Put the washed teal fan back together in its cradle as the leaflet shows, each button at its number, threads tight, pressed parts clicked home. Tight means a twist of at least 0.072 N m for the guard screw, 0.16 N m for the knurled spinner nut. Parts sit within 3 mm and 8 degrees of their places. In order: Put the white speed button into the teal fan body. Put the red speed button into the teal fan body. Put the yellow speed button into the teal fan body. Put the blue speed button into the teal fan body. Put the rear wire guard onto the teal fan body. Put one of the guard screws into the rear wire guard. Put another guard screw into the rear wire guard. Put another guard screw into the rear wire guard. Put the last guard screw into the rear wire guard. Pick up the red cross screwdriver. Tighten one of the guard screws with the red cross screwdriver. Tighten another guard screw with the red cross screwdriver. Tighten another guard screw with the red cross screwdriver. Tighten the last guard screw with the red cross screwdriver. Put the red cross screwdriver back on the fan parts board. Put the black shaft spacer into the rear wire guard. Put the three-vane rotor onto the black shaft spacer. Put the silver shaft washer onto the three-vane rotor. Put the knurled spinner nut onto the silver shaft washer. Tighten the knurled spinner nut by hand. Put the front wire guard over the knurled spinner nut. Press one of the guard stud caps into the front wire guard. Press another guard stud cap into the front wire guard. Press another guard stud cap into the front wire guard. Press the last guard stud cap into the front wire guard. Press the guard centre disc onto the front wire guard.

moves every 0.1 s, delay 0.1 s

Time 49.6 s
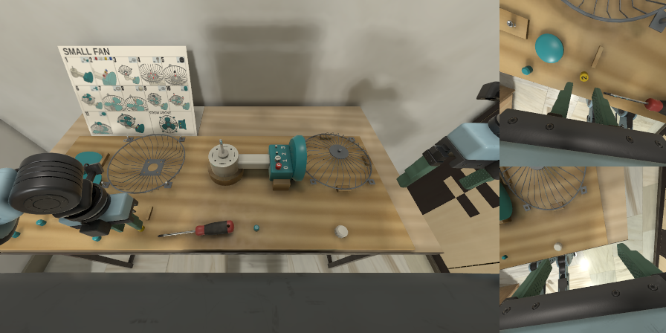C555 R589576291500600500600500497110e643536239 L426614285501600501599499512033e359551247 E500555

L500500501
L499501501500499501500
L500506503500495501500
L501513505499492500500
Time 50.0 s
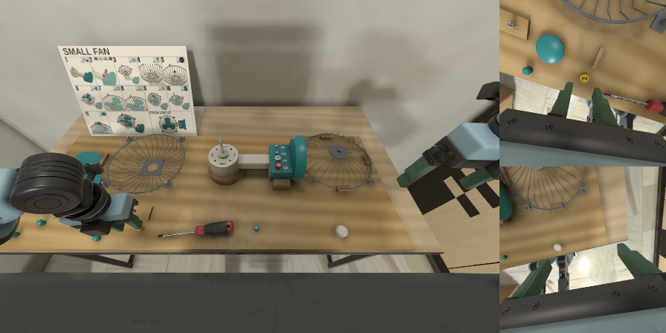C555 R589576291500600500600500497110e643536239 L426614285500600501599500512033e359551247 E500555

L501518506499492500500
L500519505500493500500
L500517503
L500513501
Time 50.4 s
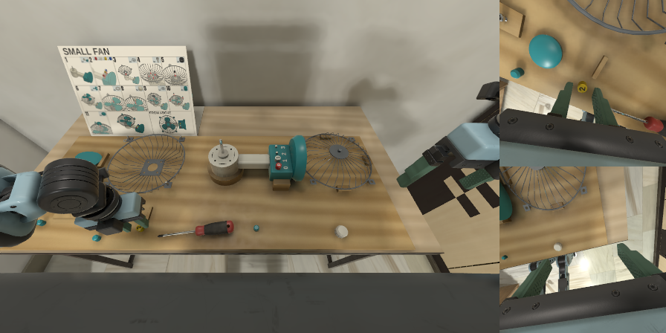C555 R589576291500600500600500497110e643536239 L426622288500600500597500524033e360554249 E500555

L500507500
L500502500500499500500
hold
hold
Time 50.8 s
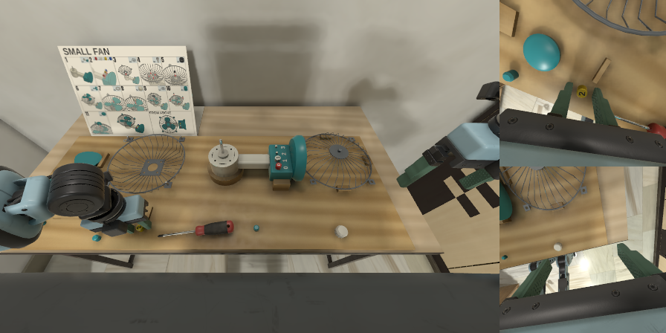C555 R589576291500600500600500497110e643536239 L426624288500600500597500525033e361555250 E500555

L500500500500500500467
hold
hold
hold
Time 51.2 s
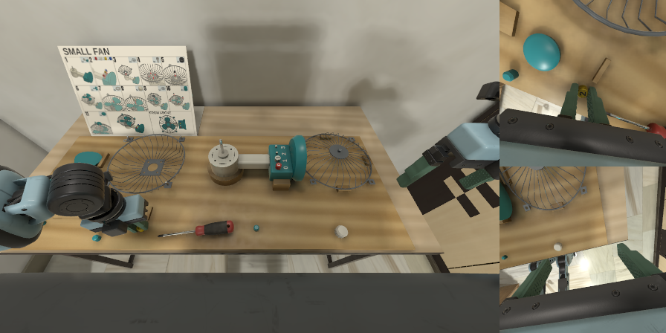C555 R589576291500600500600500497110e643536239 L426624288500600500597500525016e361555250 E500555

hold
hold
L499490500
L502480502500501500500
L516477509500503500500
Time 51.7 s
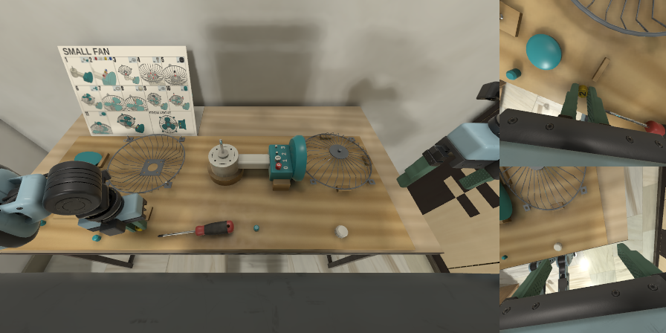C555 R589576291500600500600500497110e643536239 L426621288500600500597500525016e361555249 E500555

L533479516500504500500e519503538
L544481522500505500500
L549483525500506500500
L551484526500506500500
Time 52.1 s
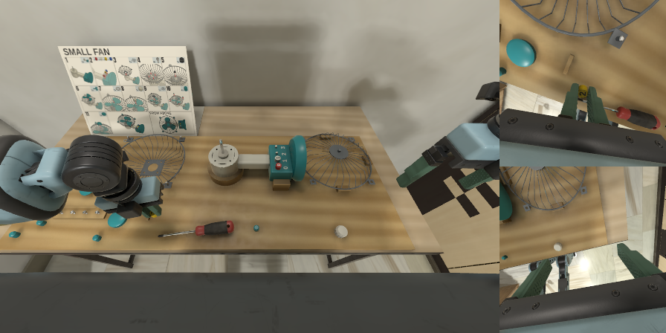C555 R589576291500600500600500497110e643536239 L441613295500600500598500519016e368555263 E500555

L551484526500506500500
L551484526500507500500
L551485527501507500500e548494539
L551485526501506500500
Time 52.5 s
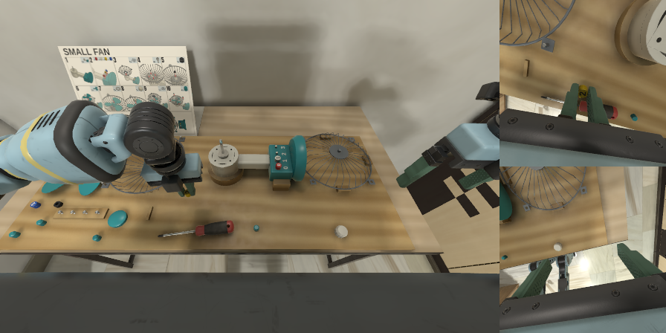C555 R589576291500600500600500497110e643536239 L463606306500600499600500509016e387558283 E500555

L551484526500506500500
L552485526500506499500
L552486527501506499500
L551489527501506500500
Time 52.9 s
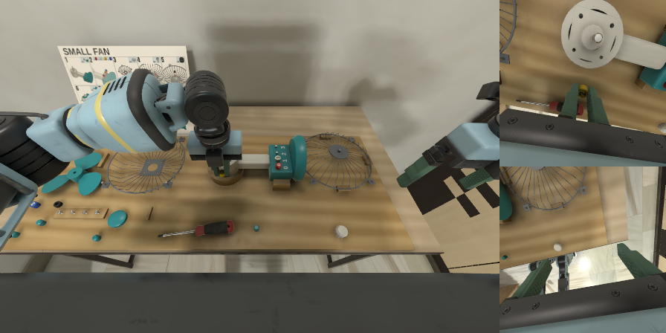C555 R589576291500600500600500497110e643536239 L486599317500600499600500500015e409554296 E500555

L552491527501507500500
L552493526501507499500
L549494526501506499500
L543497523500505499500e550488500
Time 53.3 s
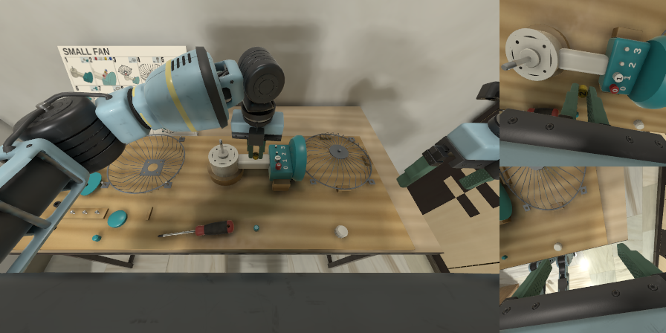C555 R589576291500600500600500497110e643536239 L508595328500600500599500490015e434550301 E500555

L535501519501504500500
L523509513501503500500
L511516507
L503512503
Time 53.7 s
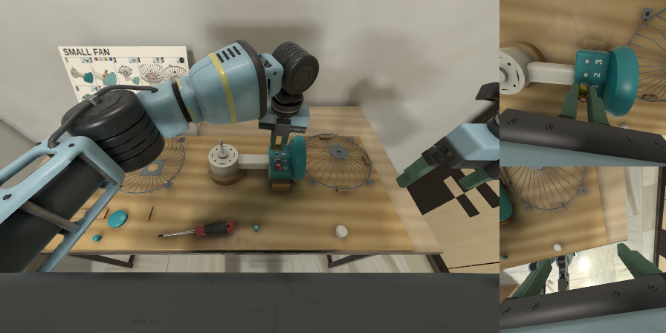C555 R589576291500600500600500497110e643536239 L521597335499600500599501484015e452547300 E500555

hold
hold
hold
L500501502
L500503503500501500500
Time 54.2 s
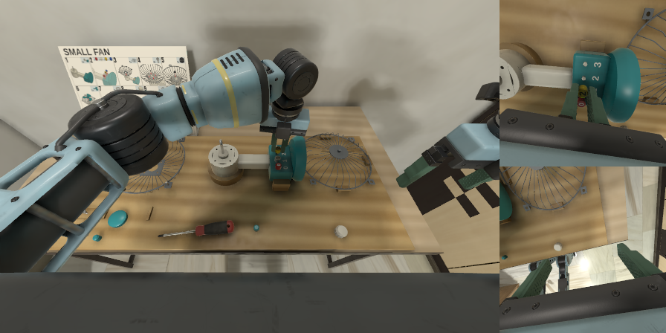C555 R589576291500600500600500497110e643536239 L522599335500600500599500484015e454549300 E500555

L500504504
L500504504500501500500
L501504504500502500500
L501504505
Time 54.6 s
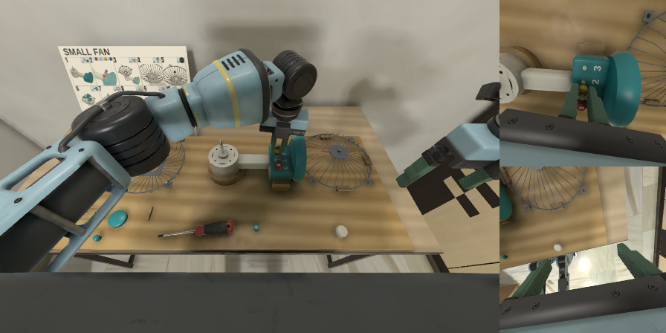C555 R589576291500600500600500497110e643536239 L522601337500600500599500483015e455549300 E500555

L501504504
L500505502
L500505500
L500505500
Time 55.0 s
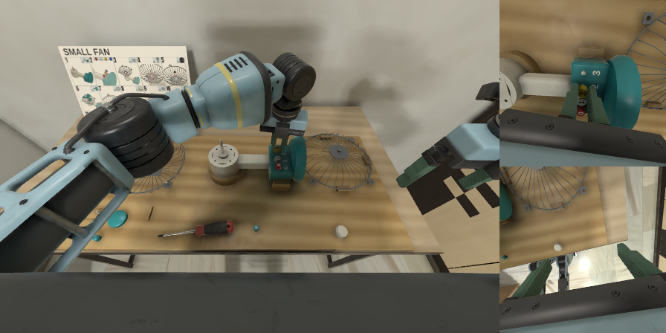C555 R589576291500600500600500497110e643536239 L522603338500600500598500482015e456550299 E500555

L500505500
L500506500
L500506500
L500506500
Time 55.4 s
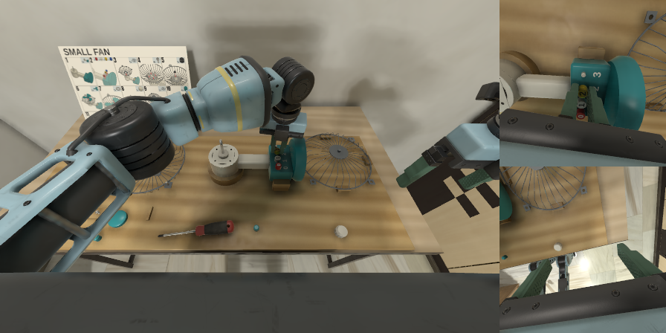C555 R589576291500600500600500497110e643536239 L522605338500600500598500482015e456551299 E500555

L500505500
L500500500
hold
hold
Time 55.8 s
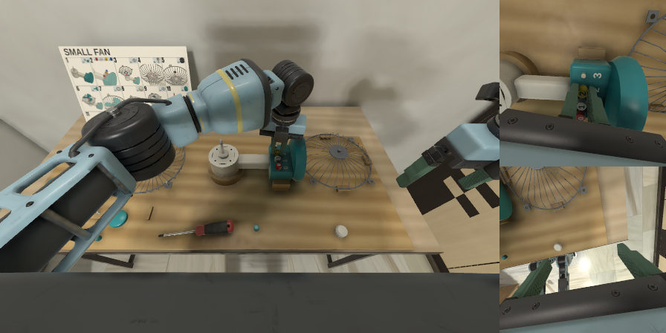C555 R589576291500600500600500497110e643536239 L522605338500600500598500482015e456552299 E500555

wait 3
L500502500
L500504500
L500506500
L500508500
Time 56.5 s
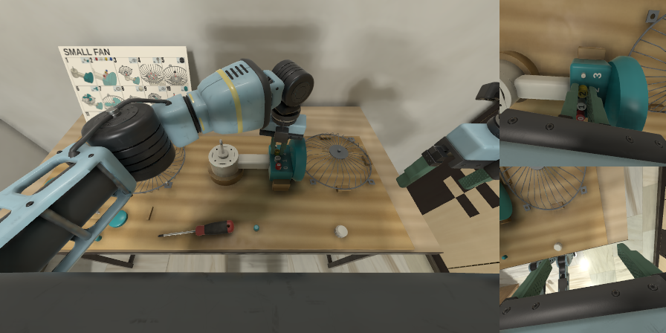C555 R589576291500600500600500497110e643536239 L522606338500600500598500482015e456552299 E500555

L500510500
L500512500
L500513500
L500515500
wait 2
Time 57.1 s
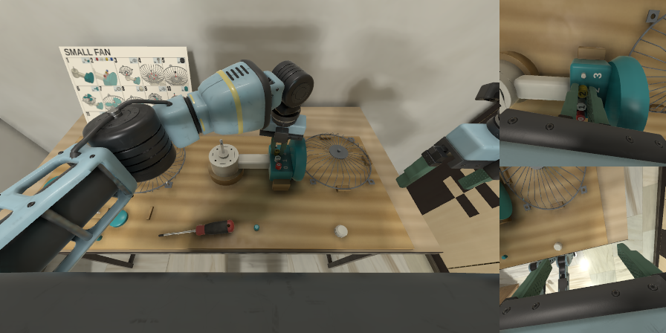C555 R589576291500600500600500497110e643536240 L523606339500600500598500482015e456552299 E500555

hold
L500508500
L500503500
L500499501
L500497500
L500496500
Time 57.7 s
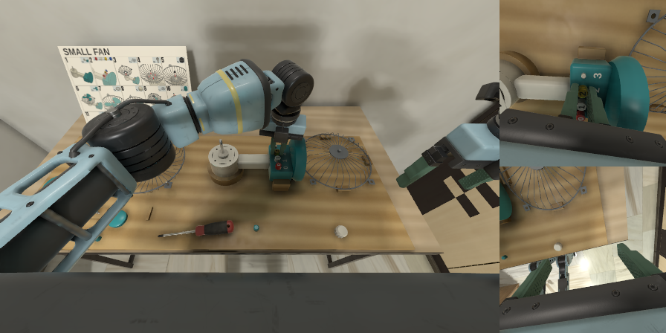C555 R589576291500600500600500497110e643536239 L522606338499600500598500482015e456552299 E500555

hold
hold
L500500500
hold
hold
